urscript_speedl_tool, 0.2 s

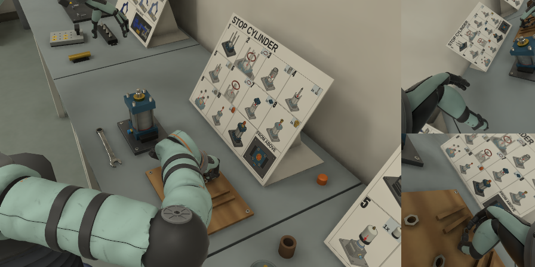R 11 681 631, 0 100 0, 70 0 71, 4, tips 15 27 90, 15 49 91, 5 36 59. L -268 474 1037, 0 100 0, -99 0 -14, 74, tips 12 4 105, 20 -82 105, 6 -83 105. Camera 687, 0 64 77, 100 0 0

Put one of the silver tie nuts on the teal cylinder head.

speedl(in_tool([-0.001, 0.001, -0.003, 0.00, 0.00, 0.00]), a=5) # right
rq_move(251) # right
set_thumb([0.000, 0.000, 0.000]) # right
set_index([0.000, 0.000, 0.000]) # right
set_middle([0.000, 0.000, 0.000]) # right
speedl(in_tool([0.000, 0.000, 0.000, 0.00, 0.00, 0.00]), a=5) # left
rq_move(20) # left
set_thumb([0.000, 0.000, 0.000]) # left
set_index([0.000, 0.000, 0.000]) # left
set_middle([0.000, 0.000, 0.000]) # left
